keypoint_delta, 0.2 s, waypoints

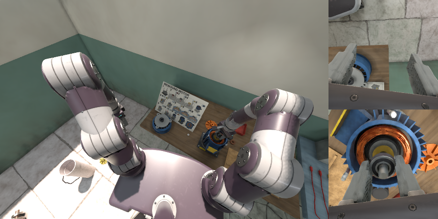R 377 709 283, 1 100 0, -33 0 95, 38. L -274 617 346, 0 100 0, -72 0 69, 80. Base. Camera 914, 0 82 57, 100 0 0

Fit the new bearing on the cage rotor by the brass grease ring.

R500515500497499509503500492 L500500500 B500500500
